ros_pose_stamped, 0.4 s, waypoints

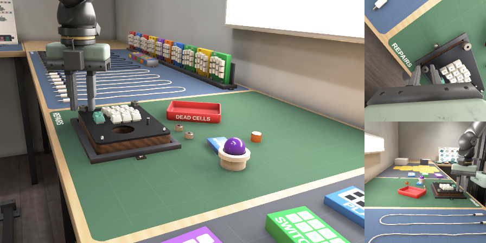R 333 -340 43, 0 0 -100, -43 -90 0, 24. Base. Camera -315 -247 235, 84 -42 -34, -43 -90 3
pose: {position: {x: 0.3328, y: -0.3401, z: 0.0435}, orientation: {x: -0.976, y: 0.219, z: 0.002, w: 0.001}}
gripper: {position: 0.0242}
base: {forward: 0.0000, left: 0.0000, turn_left: 0.000}

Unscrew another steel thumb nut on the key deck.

pose: {position: {x: 0.3321, y: -0.3403, z: 0.0438}, orientation: {x: -0.993, y: 0.117, z: 0.001, w: 0.001}}
gripper: {position: 0.0002}
base: {forward: -0.0001, left: 0.0000, turn_left: 0.000}
